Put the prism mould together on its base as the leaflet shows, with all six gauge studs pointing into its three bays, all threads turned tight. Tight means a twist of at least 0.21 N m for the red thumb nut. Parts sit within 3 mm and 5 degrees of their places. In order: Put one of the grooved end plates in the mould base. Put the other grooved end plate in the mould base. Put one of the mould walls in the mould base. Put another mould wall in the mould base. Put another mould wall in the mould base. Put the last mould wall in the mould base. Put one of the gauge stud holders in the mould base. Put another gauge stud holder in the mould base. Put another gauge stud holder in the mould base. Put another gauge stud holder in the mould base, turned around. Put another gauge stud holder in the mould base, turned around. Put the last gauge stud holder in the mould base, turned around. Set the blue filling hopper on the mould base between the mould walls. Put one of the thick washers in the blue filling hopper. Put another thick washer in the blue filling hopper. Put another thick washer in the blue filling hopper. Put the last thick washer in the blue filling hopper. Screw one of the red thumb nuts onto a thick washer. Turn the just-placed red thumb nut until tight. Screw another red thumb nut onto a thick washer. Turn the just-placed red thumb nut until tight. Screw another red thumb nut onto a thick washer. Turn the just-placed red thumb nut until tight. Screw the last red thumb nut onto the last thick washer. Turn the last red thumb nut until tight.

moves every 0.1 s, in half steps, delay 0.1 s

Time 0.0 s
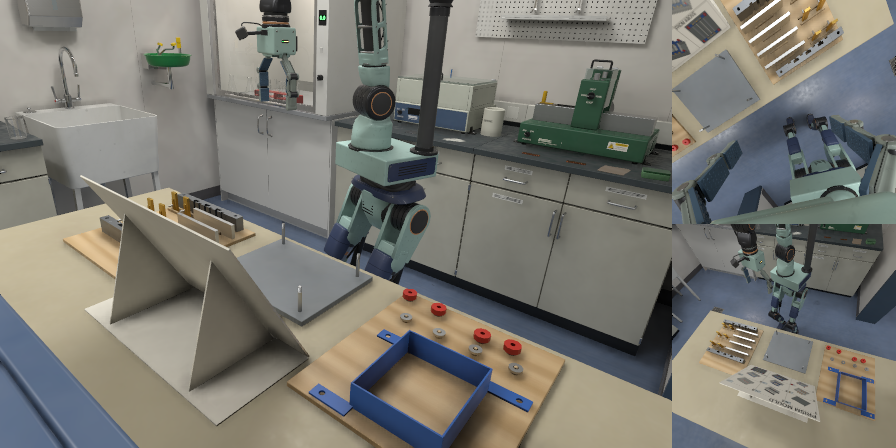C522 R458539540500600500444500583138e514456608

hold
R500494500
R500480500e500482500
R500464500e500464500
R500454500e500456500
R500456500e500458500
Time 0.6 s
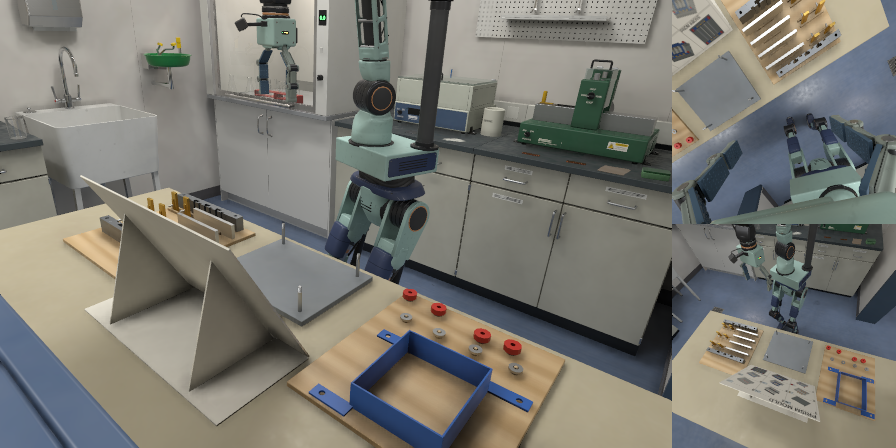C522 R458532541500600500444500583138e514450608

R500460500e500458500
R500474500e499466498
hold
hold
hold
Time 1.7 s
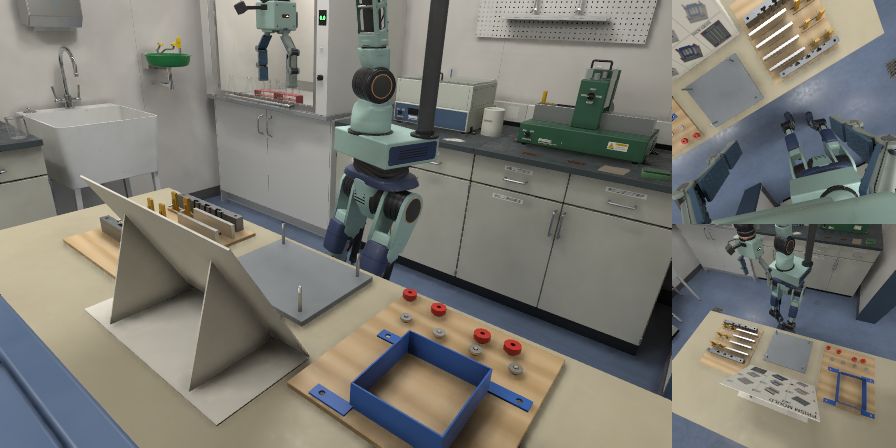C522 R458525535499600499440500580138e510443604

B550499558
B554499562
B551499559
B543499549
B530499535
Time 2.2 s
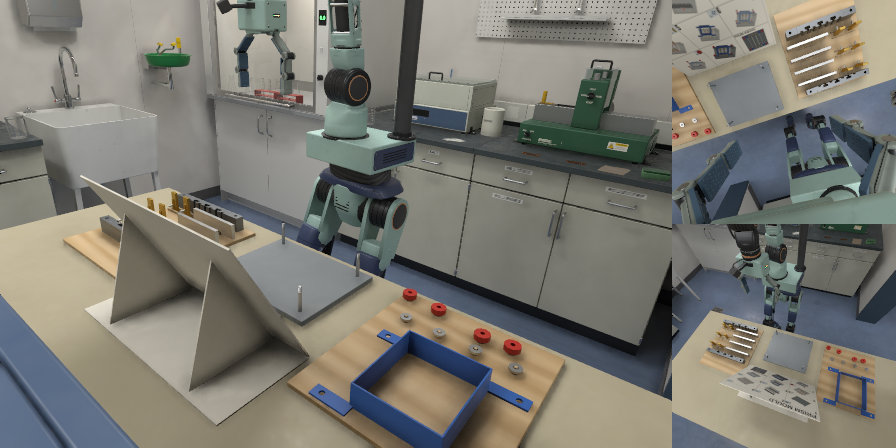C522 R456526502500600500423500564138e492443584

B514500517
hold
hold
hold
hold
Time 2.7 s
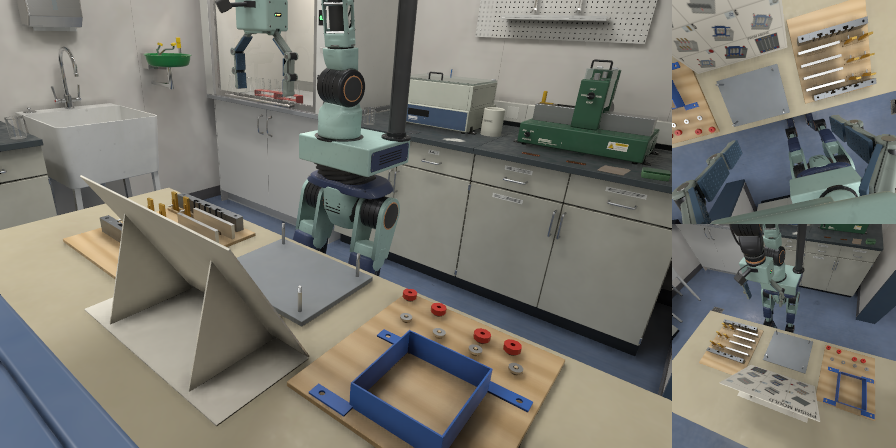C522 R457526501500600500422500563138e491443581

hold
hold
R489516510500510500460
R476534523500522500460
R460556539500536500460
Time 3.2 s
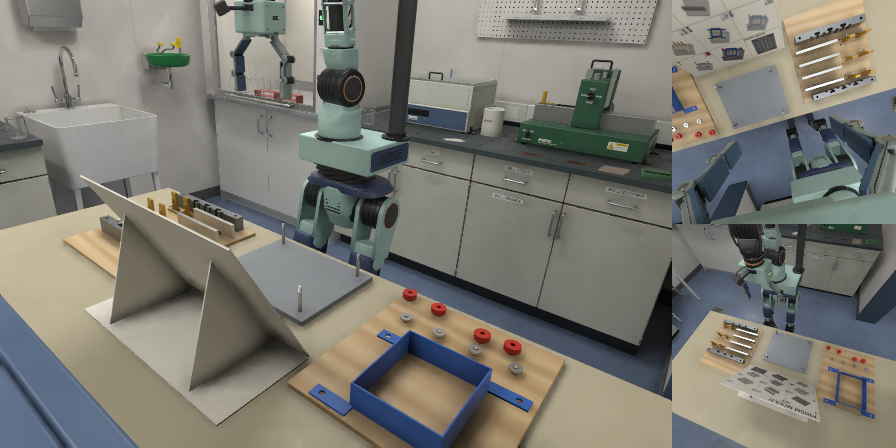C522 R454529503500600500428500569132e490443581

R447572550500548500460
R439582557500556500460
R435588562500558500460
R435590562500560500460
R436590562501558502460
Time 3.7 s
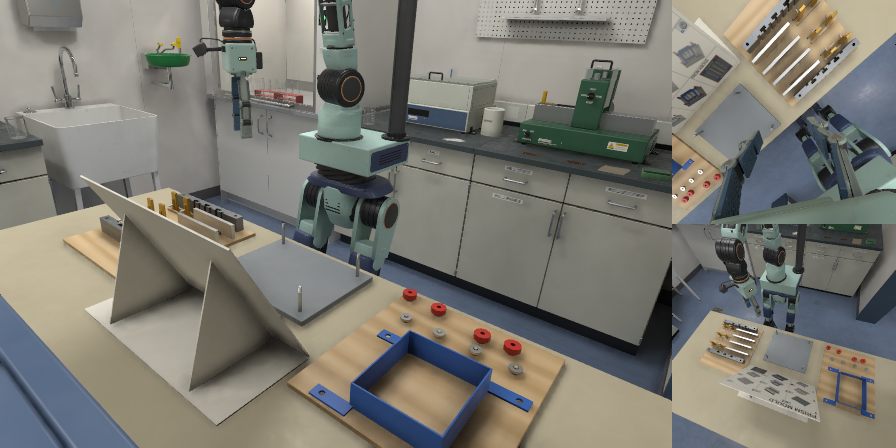C522 R438552518501600500472501596063e485444581

R435592562501560502472
R436590562501560502500
R436590562501560502500
R436588560501558502500
R437586557501556502500
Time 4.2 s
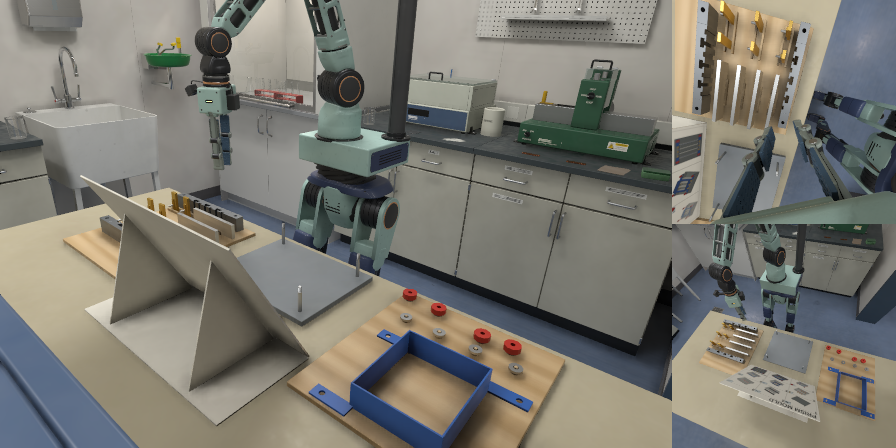C522 R420578535501600500529500596035e470448575

R441584556501552502500
R453574543501542502500
R466562531501530502500
R480546517499518503500
R488534508499510503500
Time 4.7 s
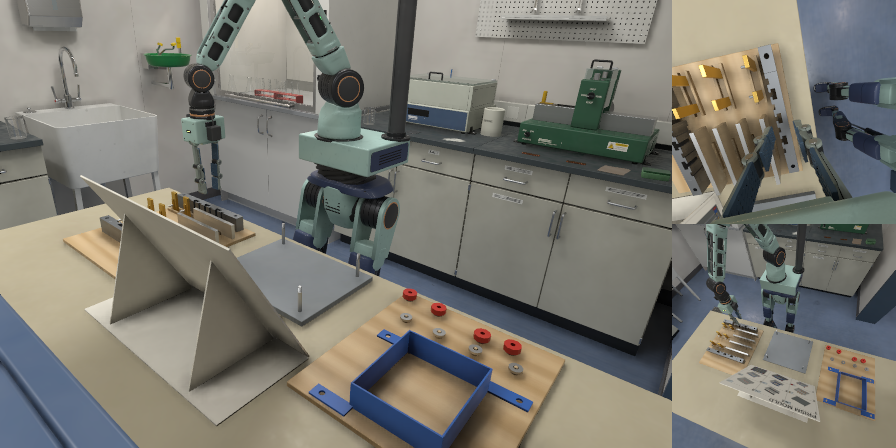C522 R408597546501600500560500580035e455456570

R495522504
R500514500
hold
hold
R500500500
hold
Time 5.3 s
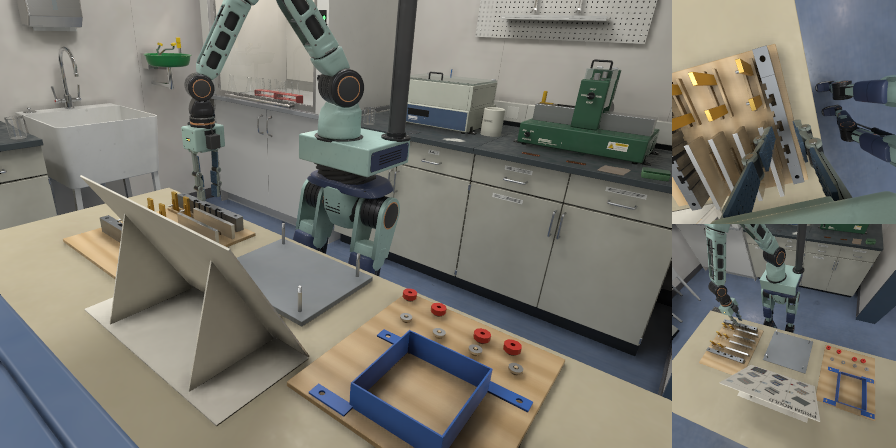C522 R408600547500600500562500579035e453458569

hold
E491501
E467504
E436508
E410512
E400513
E412512
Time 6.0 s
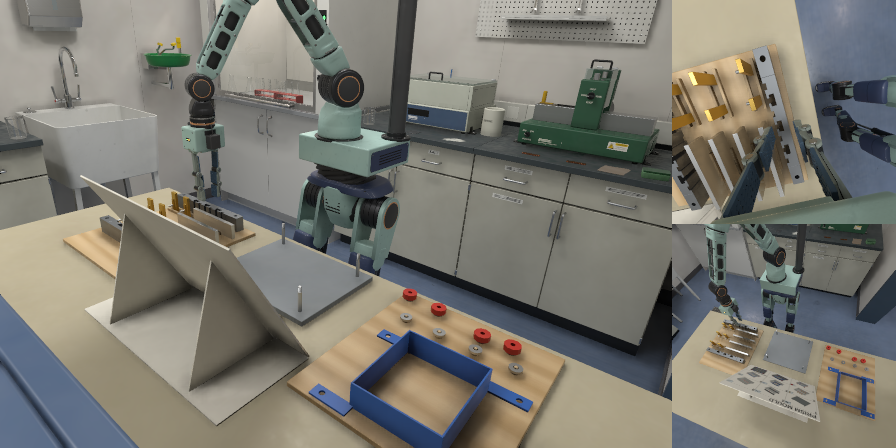C522 R408600547500600500562500579035e452458569

E441508
hold
hold
hold
hold
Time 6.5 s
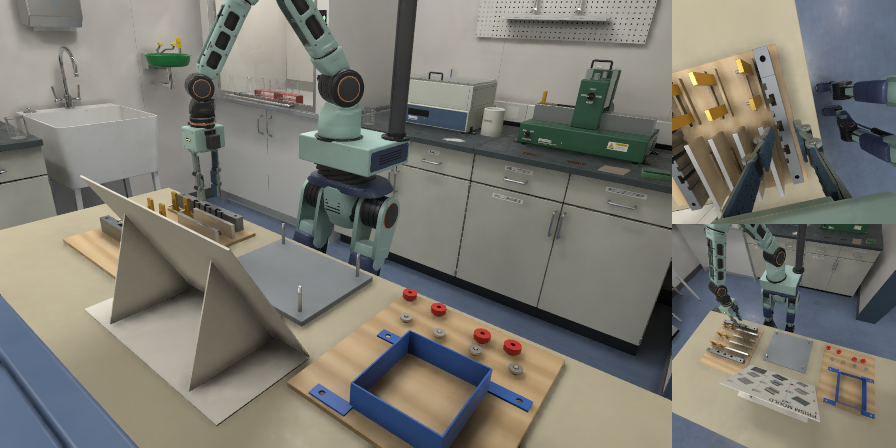C522 R408600547500600500562500579035e452458569

hold
hold
R497514497
R494530498503500500500
R496538499
R497538497
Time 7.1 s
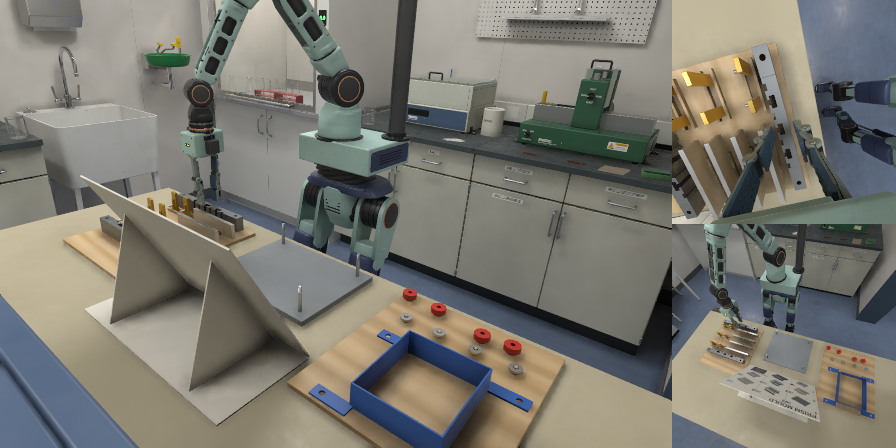C522 R407605546500600501562499579035e449461566

R500532500
R500524500
R500514500
R500508500
R500504500
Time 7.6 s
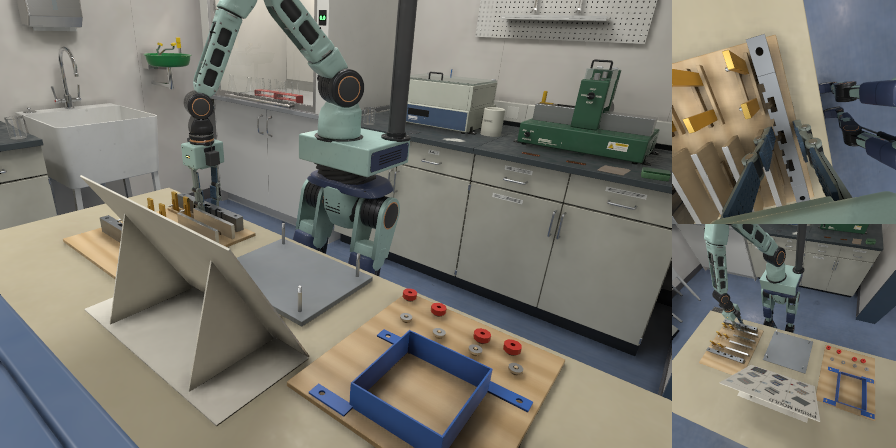C522 R407611546500600501562499579035e445465564

hold
hold
R500500500500500500465
hold
hold
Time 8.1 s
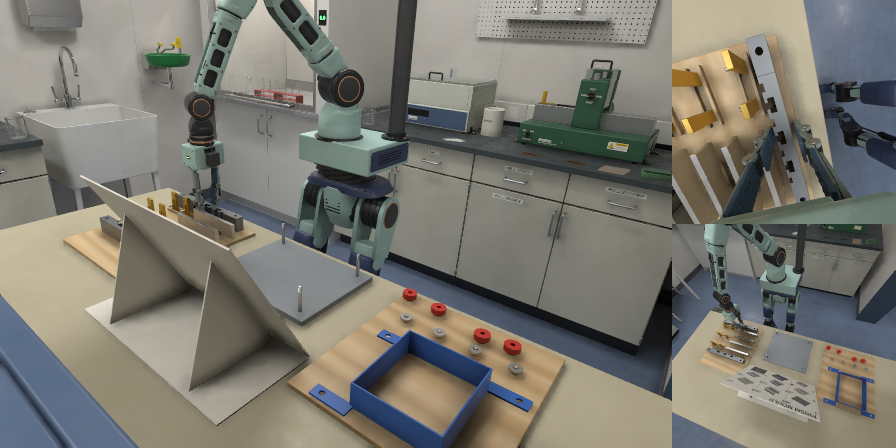C522 R407612546500600501562499579026e445465564

hold
hold
hold
R501498498
R501482498
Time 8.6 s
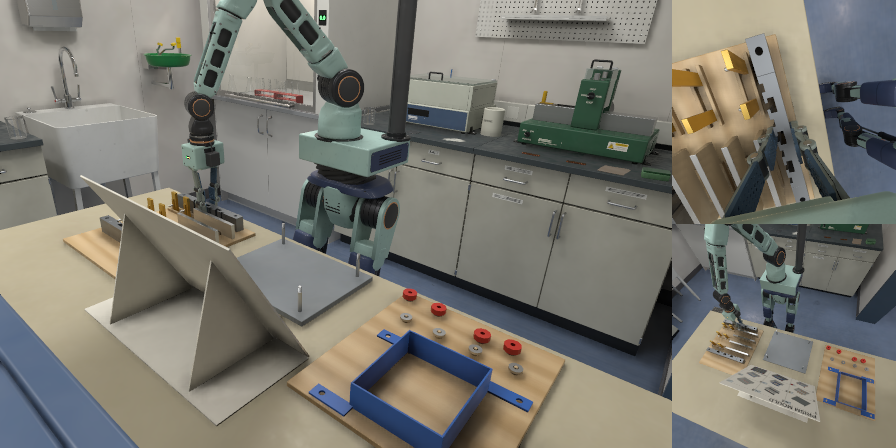C522 R407612546500600501562499579024e445465564

R500460500e520476520
R497432500
R500410500
R512410489
R528422479
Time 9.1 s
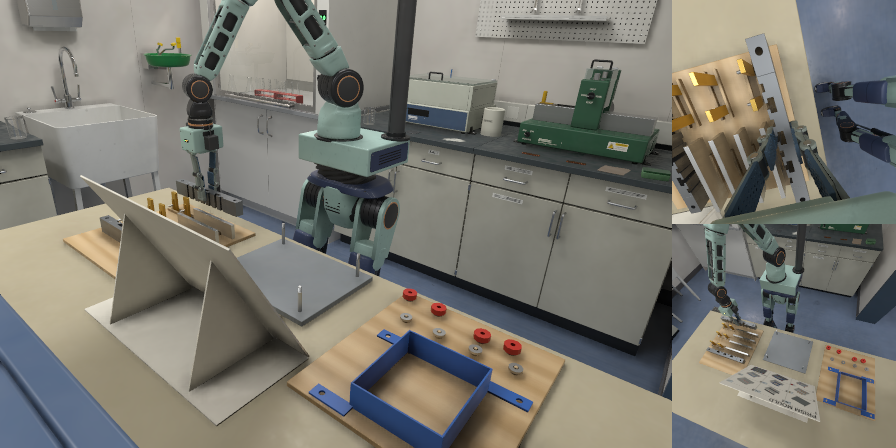C522 R408596545500600501562499579024e455456570

R555450460
R576474444
R590488437
R591490436498500499500
R591490436
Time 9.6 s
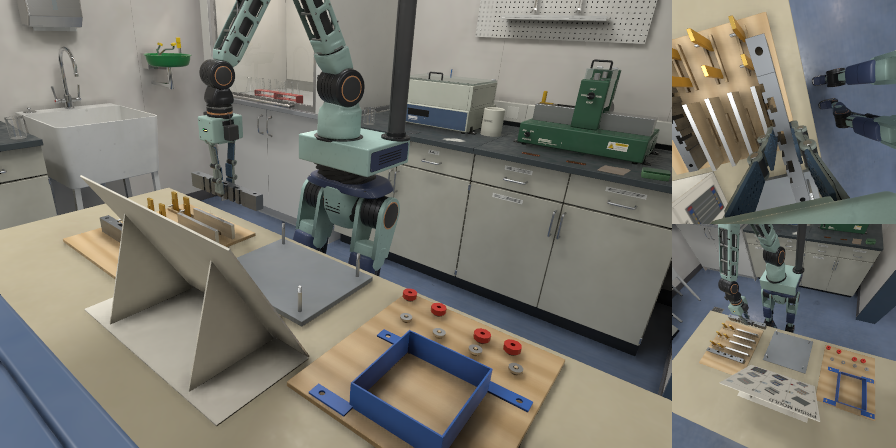C522 R430591529500600501562500578024e468451566

R591490436498500499500
R591490436
R588488436
R590488437498500499500
R590490437
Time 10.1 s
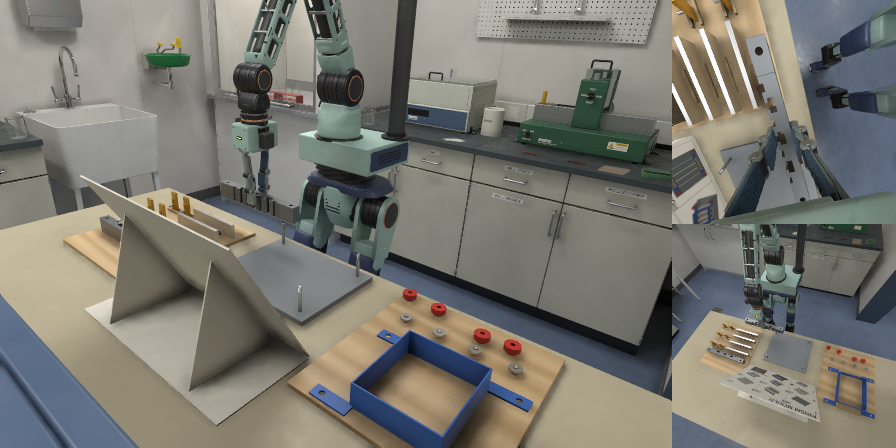C522 R453591513500600501563500578024e478450559

R587490437
R588490436
R589490439e525514471
R587490437498500499500e522514471
R572490449
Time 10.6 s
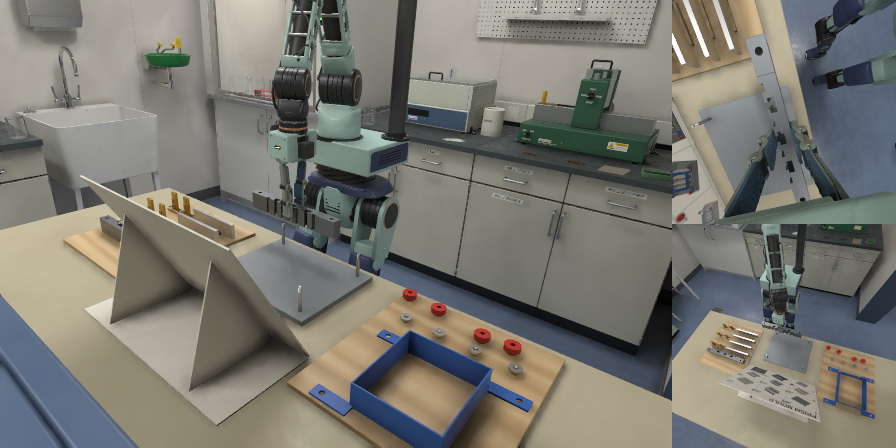C522 R480591494500600501563499577024e486453550

R558492460
R542496472
R527498481
R512498492
R504498498
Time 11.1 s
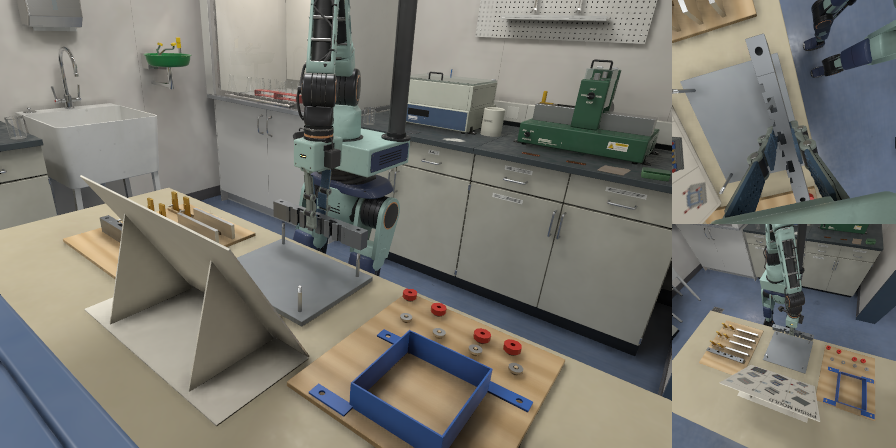C522 R488593488500600501563499578024e490456545

hold
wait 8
R500488503
hold
hold
hold
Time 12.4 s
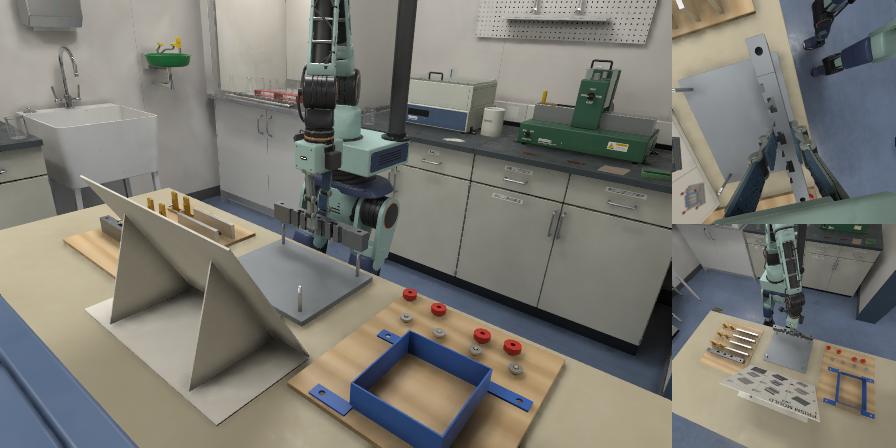C522 R488593488500600500563499578024e490456545

R502490501
R502494501
R500496503
R500498503
R503500503
R503502503
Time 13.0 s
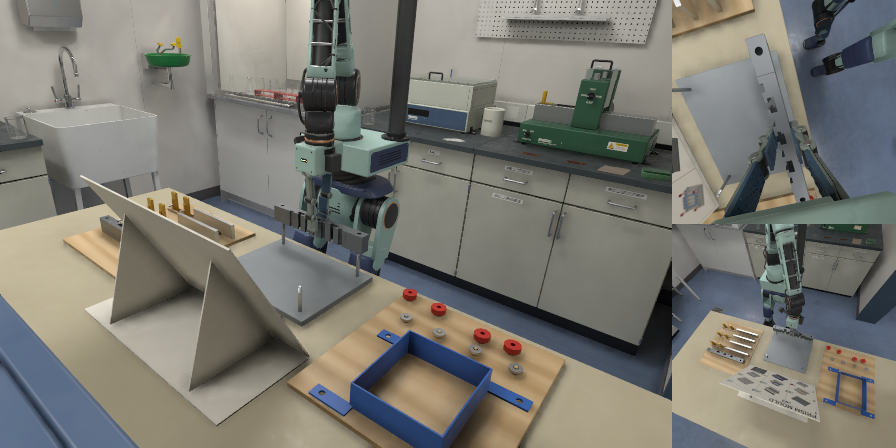C522 R488595488500600500563500578024e490457543

R502500501
R500498503
R502500501
R502500501
R500500503
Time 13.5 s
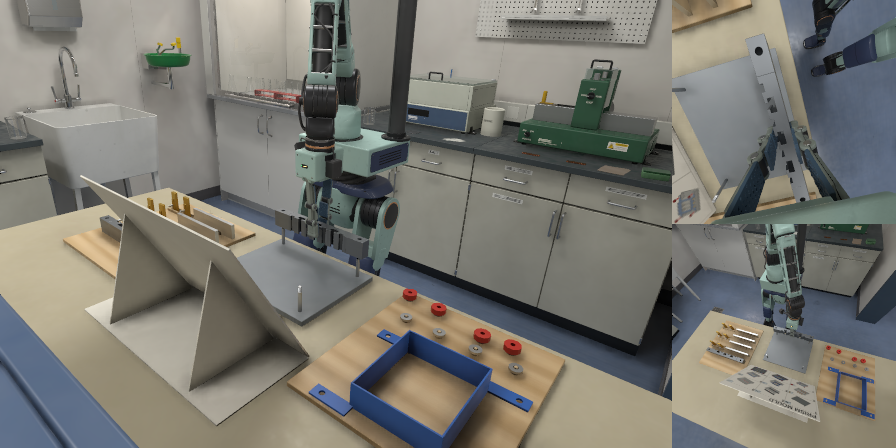C522 R489599488500600500563500578024e490458541

R500500503
R500498503
R502488501
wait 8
R502486501
R500484500
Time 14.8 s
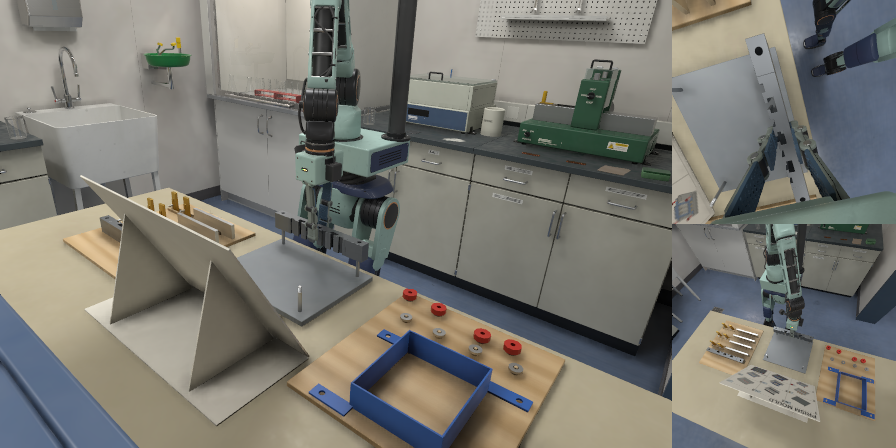C522 R488599488500600500563500578024e490459540

hold
R499490502
R500494503
R500496503
R500496500
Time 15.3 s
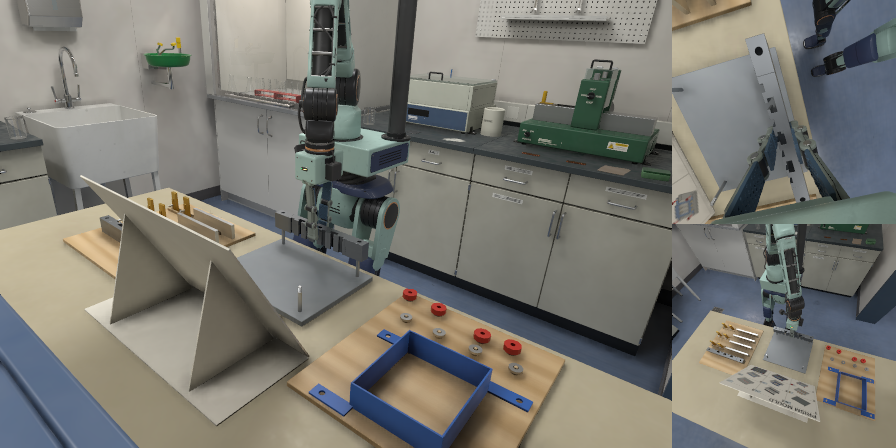C522 R488600488500600500563499578024e490459540

R500498500
R500490500
hold
hold
R500488503
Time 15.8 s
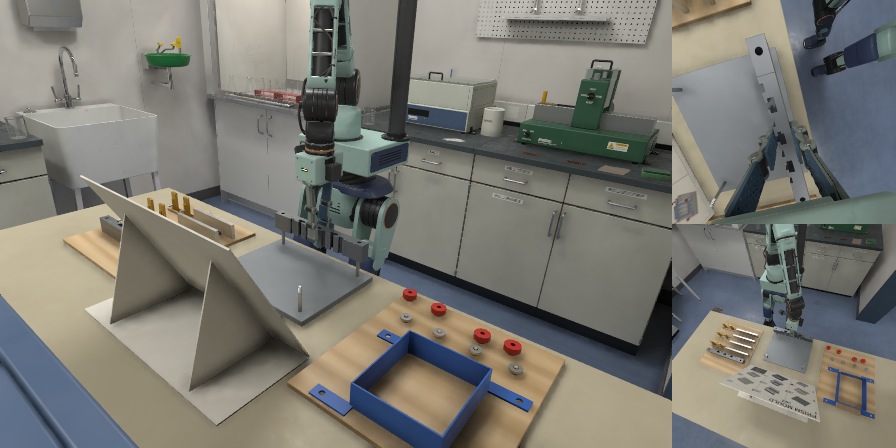C522 R488600488500600501563499578024e490459540

hold
hold
R500488500
R500486500
R500484500
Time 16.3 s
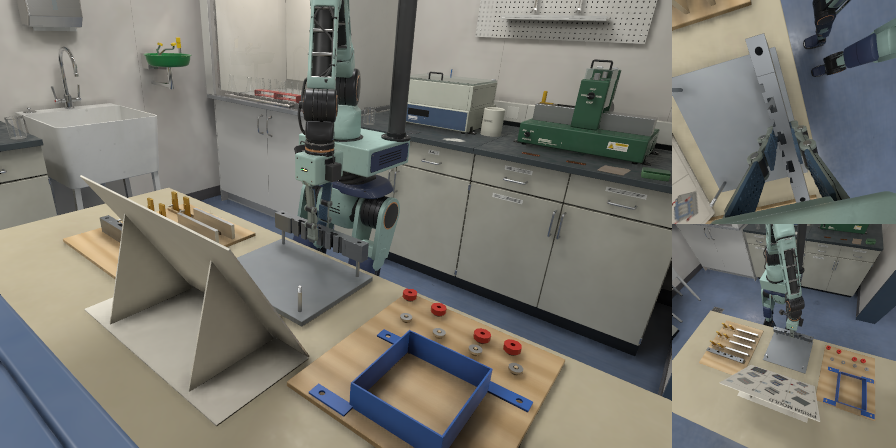C522 R488599488500600501563499578024e490459540

R500484500
hold
R500490500
R500494500
R500496503
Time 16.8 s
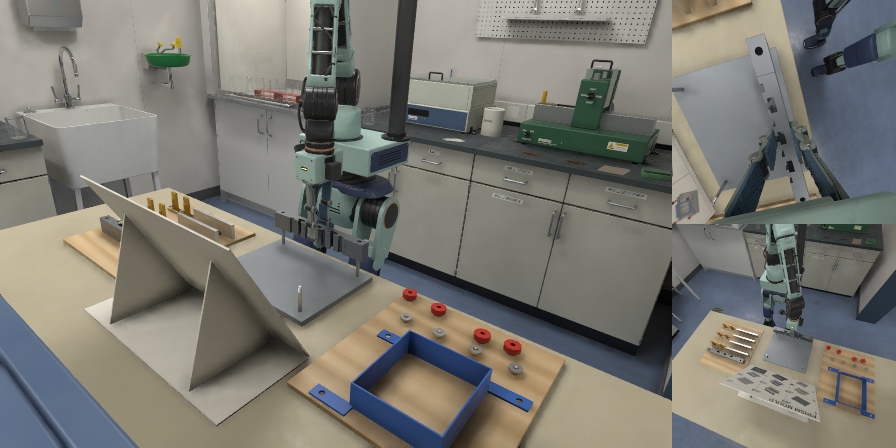C522 R488599488500600500563499578024e490459540

R500496503
R500494500
R500492500
hold
R500490503
hold
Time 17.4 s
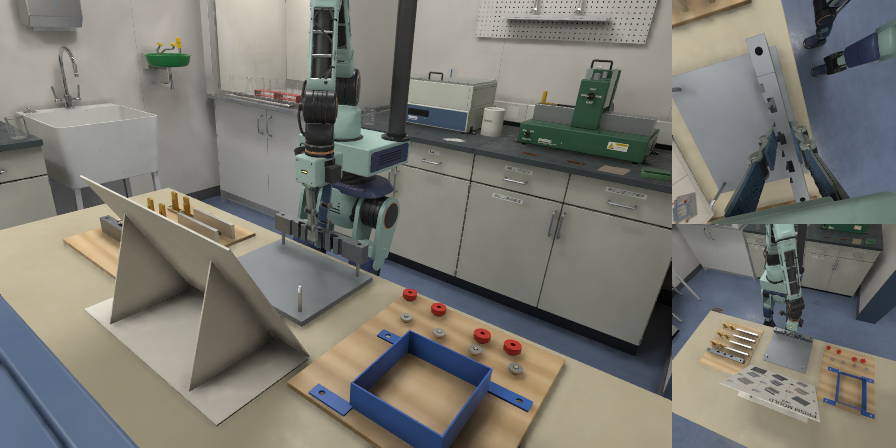C522 R488601488500600500563500578024e490460539

hold
R500502500
R500514500
R500522503
R500520503
R500516503
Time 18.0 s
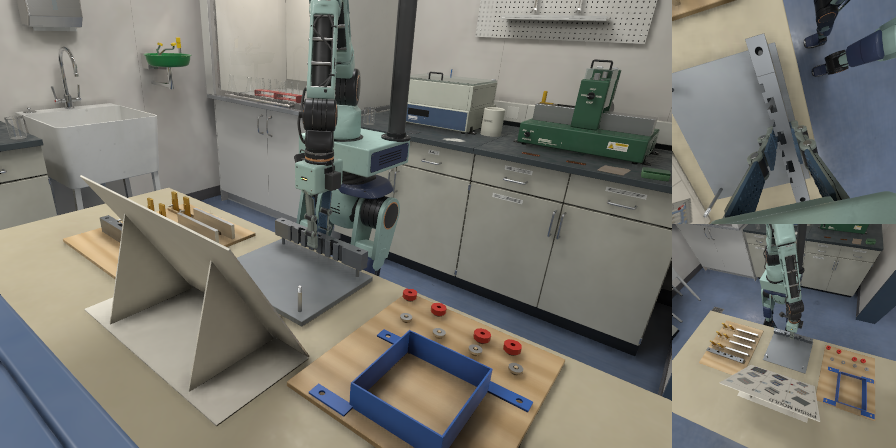C522 R488607488500600501563499578024e490463535

R500510500
R500504500
R500498500
R500492500
hold
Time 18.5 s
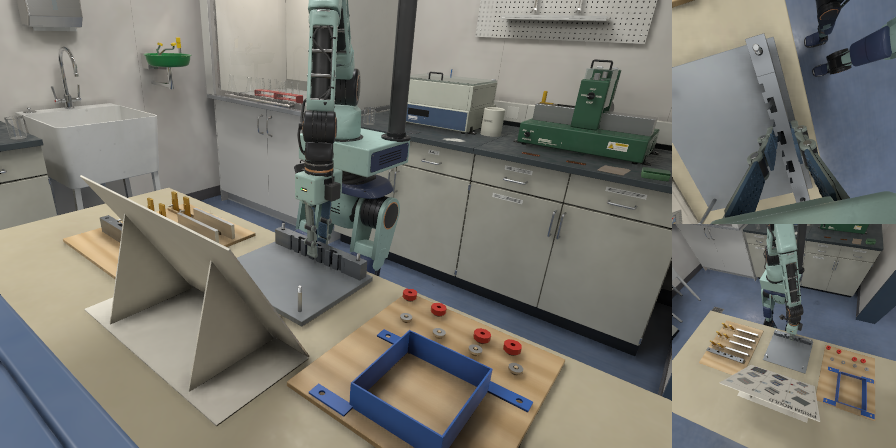C522 R488611488500600501563499578024e489465533

hold
R500490500
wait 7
R500500503500500500511
hold
hold
R500500500
hold
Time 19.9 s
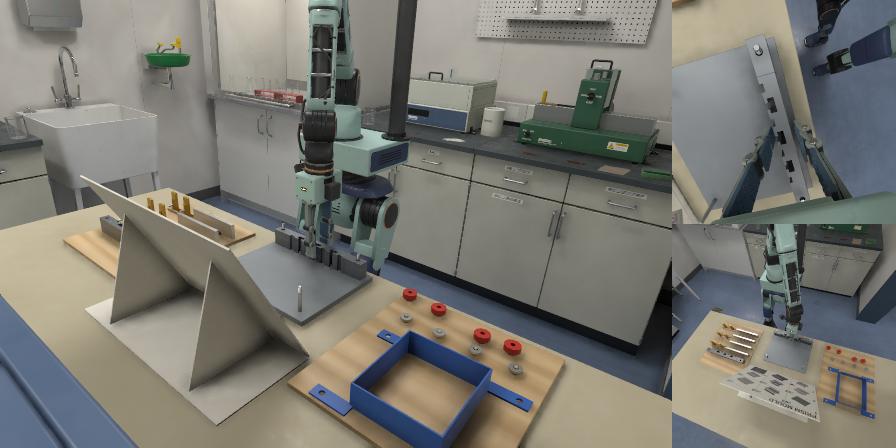C522 R488610488500600500563499578035e489465533

hold
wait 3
R500502500
hold
hold
R500496500
